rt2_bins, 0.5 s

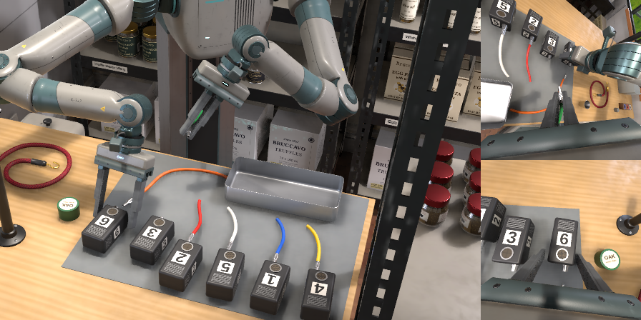R 544 -462 27, 29 -31 -90, -73 -69 0, 80. L 462 -250 165, 5 -61 -79, -34 -75 56, 9. Camera 1756 -732 1174, -71 34 -62, 40 91 4

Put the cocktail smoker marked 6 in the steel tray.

0 154 99 129 132 132 125 96 128 128 128 128 128 128 254
